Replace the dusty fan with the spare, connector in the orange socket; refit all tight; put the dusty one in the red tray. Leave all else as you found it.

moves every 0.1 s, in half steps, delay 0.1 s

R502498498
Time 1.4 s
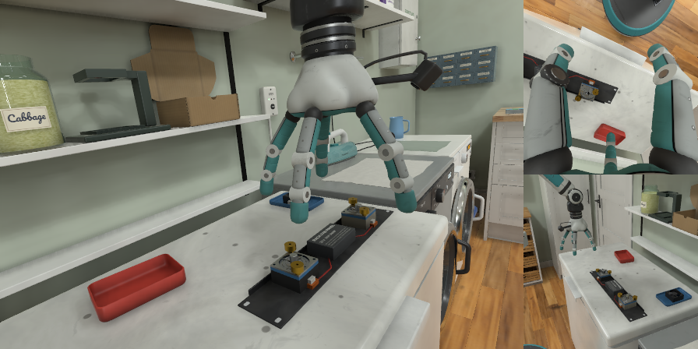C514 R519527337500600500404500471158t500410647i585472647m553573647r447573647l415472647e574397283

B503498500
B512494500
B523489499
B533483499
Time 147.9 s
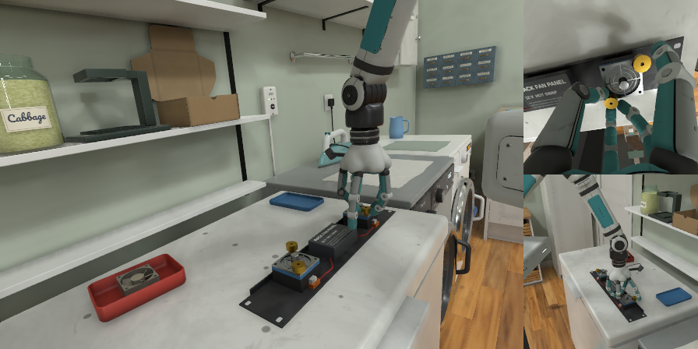C514 R552564405500600500598500478020t500482646i589471645m510515646r490515646l411471645e577415357

R502498500500396500500t500499500
R502498500500396500500t500501500m501500500
R502498498500398502500
R502498498500398502500t500499501i510497494m501502501r499501500l489496494
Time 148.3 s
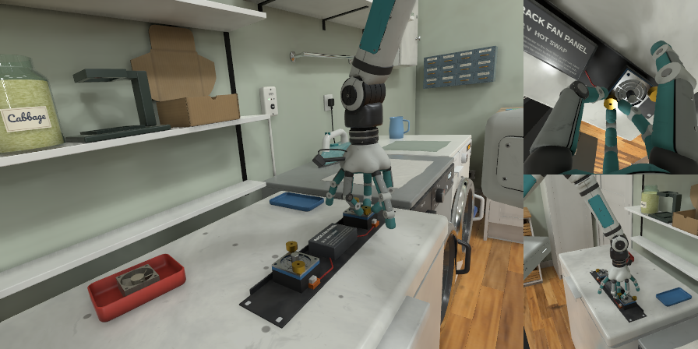C514 R552564405500600500584500555023t500481645i589471645m511515645r489516646l411471645e577415357

R504498500500396500500t500498501i516495491l484495491
R502498500500396500500i515495491l485495491
R500500500500396500500i508497495m505502502
R502500500500396500500i503499498
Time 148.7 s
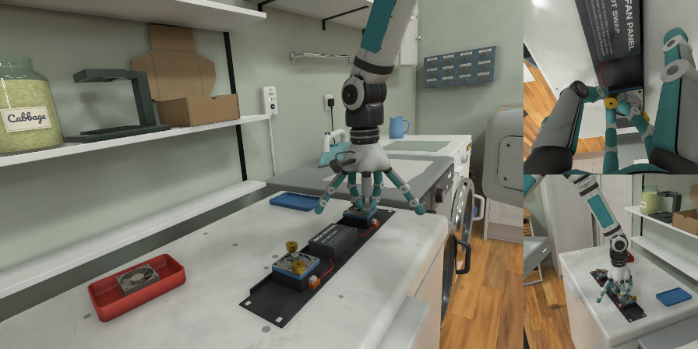C514 R552564405500600500519500598025t500479646i604466637m511517646r488517646l396466637e577415357

R504498498500398500500i505498496m501501500r499500500l495499496
R504498498500398500500t500499501i506498495l494498495
R502498498500396500500l494498495
R500498500500396500500r501503501
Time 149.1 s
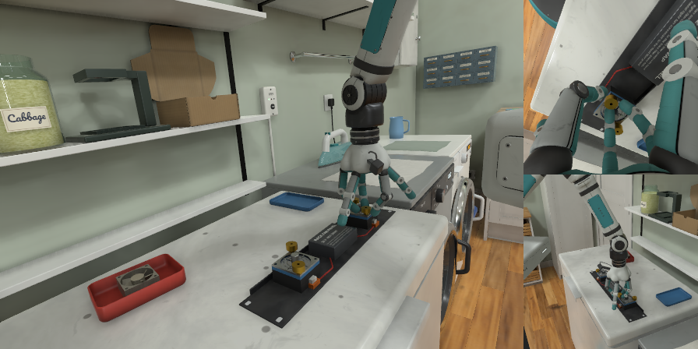C514 R552564405500600500444500583026t500479646i609464632m513518646r486514645l391465632e577415357

R500500500500396500500r500505502
R502500500500396500500i501500499r500505502
R502498500500398500500r499502501
R504498498500398500500i501500499r499500500
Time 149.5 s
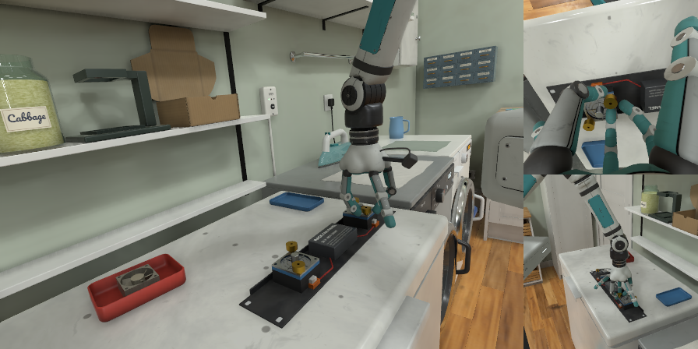C514 R552564406500600500400500508028t500478647i611464631m513518646r487519647l388464630e577415357

R502498498500396500500i501499499r500499500l499500499
R502498498500396502500i501499499
R502498498500398502500
R504498500500398500500t500502500r501499500
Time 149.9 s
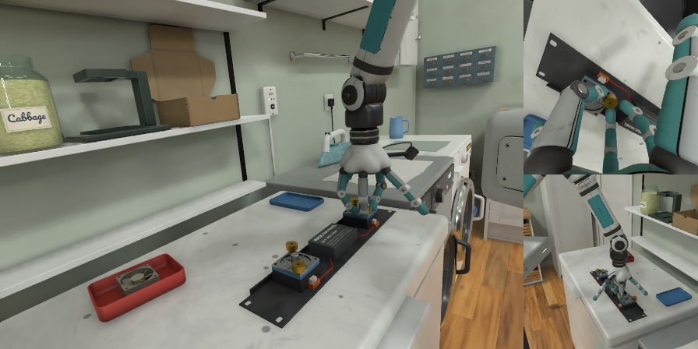C514 R552564405500600500419499442028t500478647i612463629m513518646r487518647l387464629e577415357

R502498500500396500500t500506500m498497501r503496500
R502498498502400500500r503496500
R502498498502432500500t500505500m497496500r503495500
R502498498500474500500t500502499m499499499r501499499
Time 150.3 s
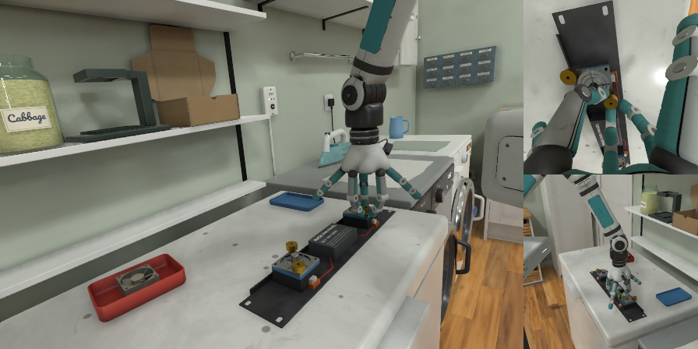C514 R552564405500600500480500402020t500483647i612463629m512516647r490515647l387464629e577415357

Rt500506496i498501502m497496497r503496497l503500502
Rt500510494i494502505m495494496r505494495l506502505
R504498500500504500500t500513492m494492494r506492494l506502505
R504496498500536500500t500515491i494502505m493490493r507490493l506502505
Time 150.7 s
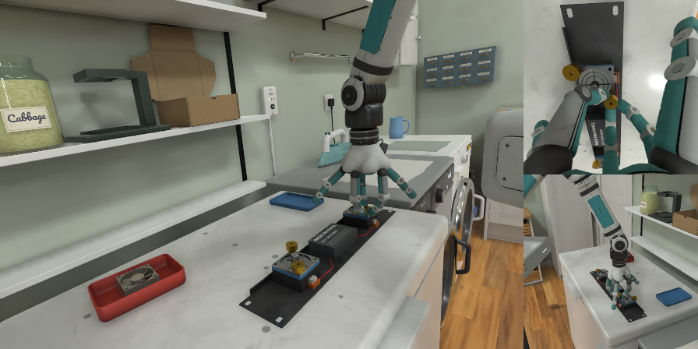C514 R552564405500600500485500401017t500484646i609464632m510514646r490513646l391465632e577415357

R502496498500578500500i494502505r508490493l506502505
R502496498500598500500i494502505m493491494l506502505
R502496498500602502500i494502504l506502504
R502496498500604502500i494502504l506502504
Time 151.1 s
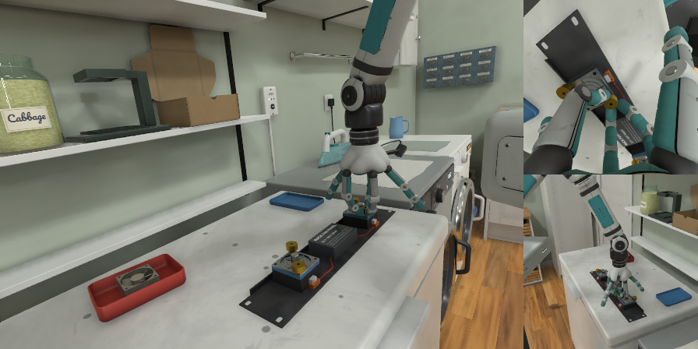C514 R552564405500600500433500426015t500485646i602466638m510513645r491513645l398467638e577415357

R502496498500604500500i494502504r506490494l507502504
R502496498500602500500i493502504m492492494l507502504
R502496498500604500500l507502504
R502496498500604500500
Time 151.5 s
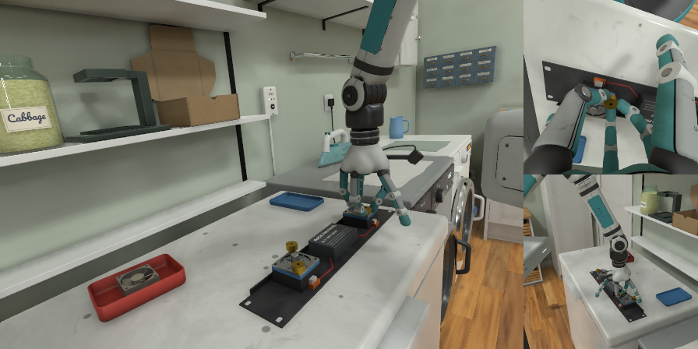C514 R552564405500600500400500496016t500485646i595469643m510513645r491513646l406469642e577415357

R502496498500604500500i497502502r507490493l504501502
R502496500500604502500
R502496500500602502500
R502496498500602500500
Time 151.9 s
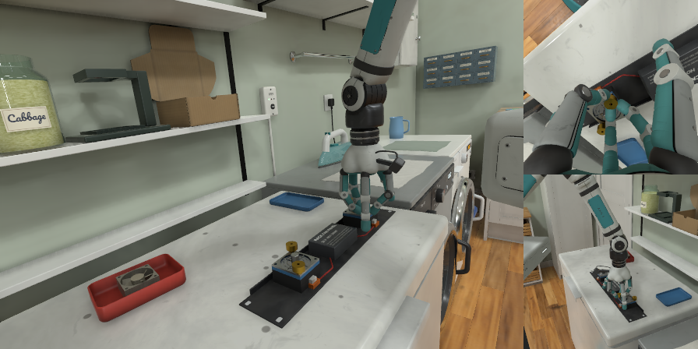C514 R552564405500600500428500569015t500485646i591471645m510513645r491513645l410470645e577415357

R502498498498604500500
R502496500498604502500
R502496500500604500500
R502496500500604500500
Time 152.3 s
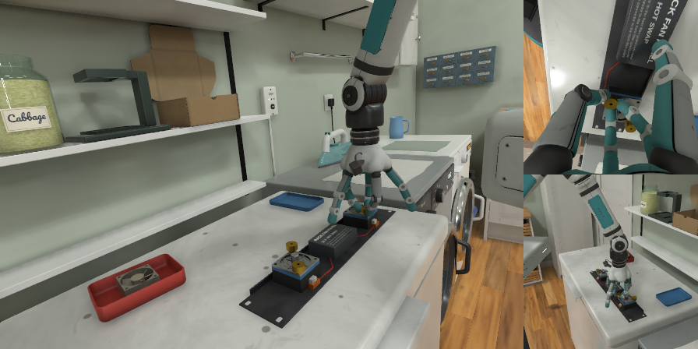C514 R552564405500600500498500600016t500485646i591471645m510513645r491513645l410470645e577415357

R502496500500604500500
R502496500500604500500
R502496500500602500500
R502498500500604500500t500513492m491493494r506490494l501501500
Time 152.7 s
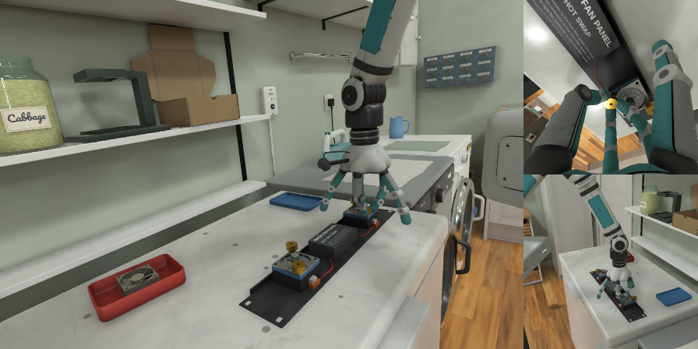C514 R552564405500600500570500571015t500485646i591471645m510513645r491513645l410470645e577415357

R502496500500604500500t500514492m491491494r507490494
R502496498500602500500
R502496498502604500500
R502496498502604500500m492491493
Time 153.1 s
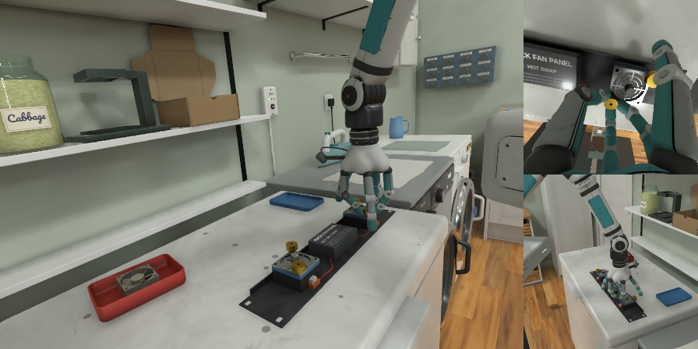C514 R552564405500600500600500499016t500485646i591471645m509513646r490513646l411471645e577415357

R502496498500604500500t500506497m496496497r504495497
R504496500500604500500t500499500m499500500r499500500
R504498500500556500500m500501500
R502498498500470502500r499500500
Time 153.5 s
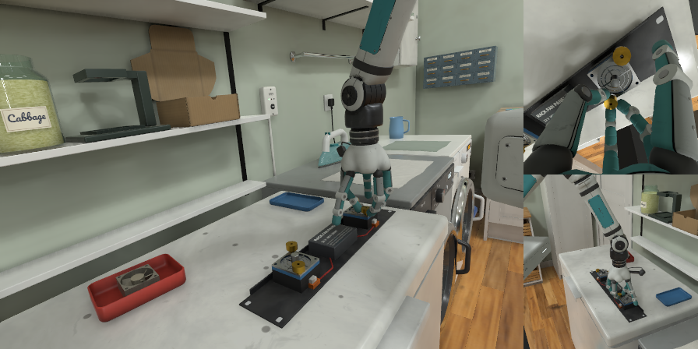C514 R552564406500600500573500431018t500483646i591471645m510514646r490514646l411471645e577415357

R502498498500414502500t500500499m500501499r500501499
R502498498500398500500t500498500i501499499m501501500r500502500l499499499
R502498498500396500500t500497500m502502500r499503500
R502498498500396500500t500497500m503502500r499502500
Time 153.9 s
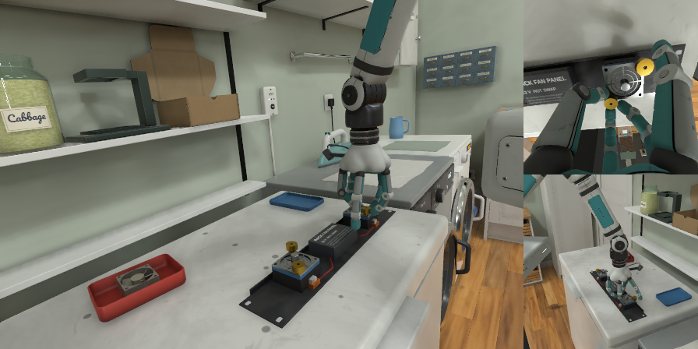C514 R552564405500600500599500486021t500482646i591471645m510516646r489515646l411471645e577415357

R504498500500396500500t500499500i501500500r499501500l499500500
R504498500500396500500t500499500i510497494m501501500l491498496
R502498500500398500500t500499500i513496492r499501500l484495491
R502498498500398502500i516495489
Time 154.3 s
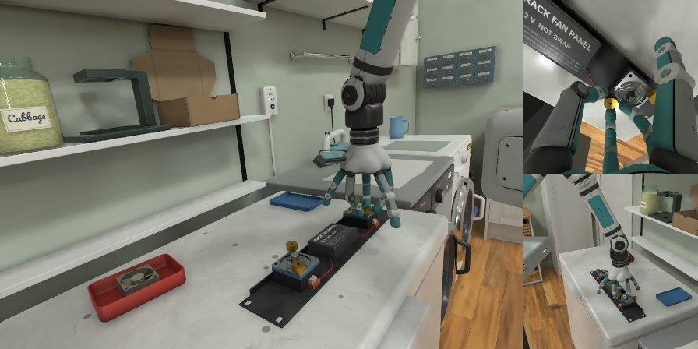C514 R552564405500600500579500561026t500480646i596469642m512518646r488517646l406470642e577415357

R500498500500396502500m502500501l488496492
R500500500500396500500i506498495m505500502l493498494
R502500500500396500500
R504500500500396500500t500499500i502499498
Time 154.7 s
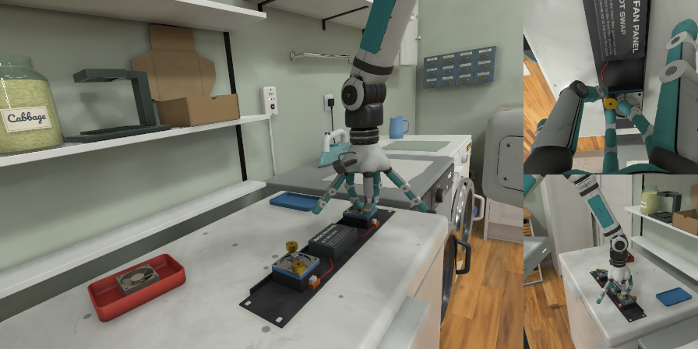C514 R552564405500600500511500599027t500479646i609465633m512517646r487518646l392465633e577415357

R504498498500398500500i503499497m500501500l497499498
R502498498500398500500l497499498
R500498500500396502500i504499496
R500498500500396502500r502504501
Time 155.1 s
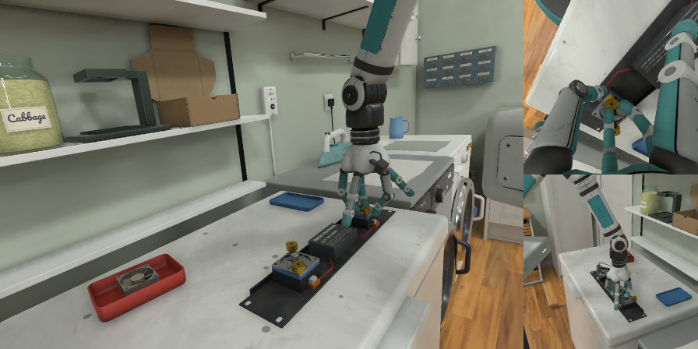C514 R552564405500600500437500578026t500478646i609465632m513518646r486513645l388464630e577415357

R500500500500396500500i502499497r501506503
R502500500500396500500r500505502
R502498498502398500500r500501501
R504496498502398500500i502499498l500500499
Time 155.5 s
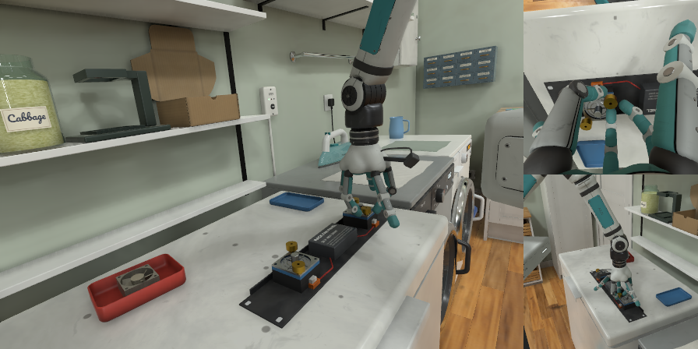C514 R552564406500600500400500509028t500478646i608465633m513518646r488519647l388464630e577415357

R502498498500396500500i505499496r499499500
R502498500500396500500l499499499
R502498500500398500500i504499496l498499498
R502498498500398500500t500502501i503499497m499498501r502497500l497499497
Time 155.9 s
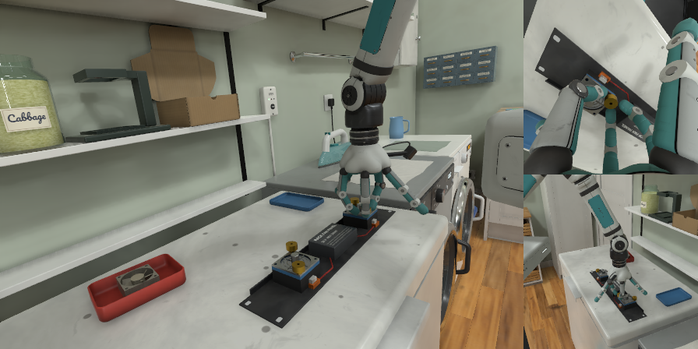C514 R552564406500600500424500435028t500478646i611464631m513518646r487518647l390464632e577415357

R504498498500396500500t500504501m497497501r503496500
R504498498500410500500t500505500m497496500r503496500
R502498500500450502500
Rt500506497i501499498m497495497r503496497l501500501
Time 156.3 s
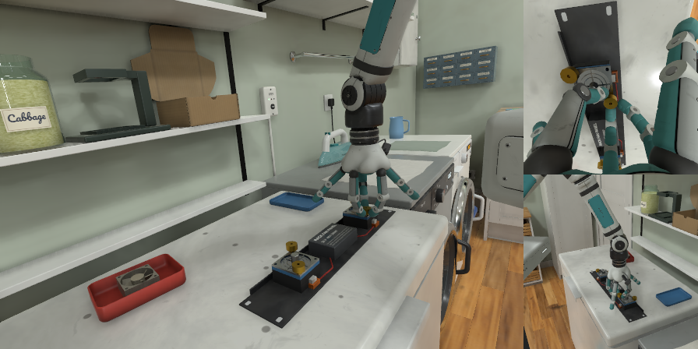C514 R552564405500600500483500401020t500482647i611464631m511515647r489514647l388464629e577415357

R502498498500498500500t500511495i499500501m494491495r506492495l506502505
Rt500513492i496501504m492489492r508490493
Ri494502505m492489493l506502505
R504498500500514500500t500513492i494502505r507491494l506502505
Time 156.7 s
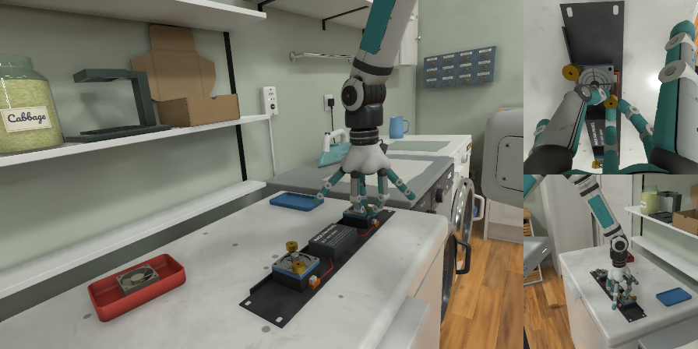C514 R552564405500600500486500401016t500484646i607465634m510514646r491512646l393465634e577415357

R504496500500554500500i494502504l506502505
R502496498500588500500i496501503l506502504
R502498498500602500500t500514492i497501502m492488492r508490493l506502504
R504496498500604500500i496501503l507502504
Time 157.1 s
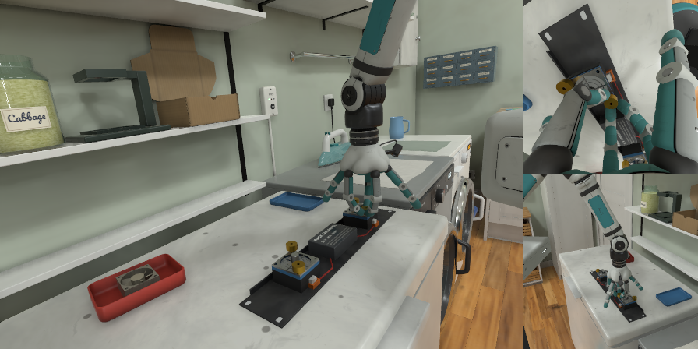C514 R552564405500600500442500418016t500484646i601467639m510513646r491512646l400467639e577415357

R504496498500604500500i498501502l507502504
R502498498500604500500l506502503
R502496498500604500500i501500499r507490493l505502503
R502496498500602500500l505502502
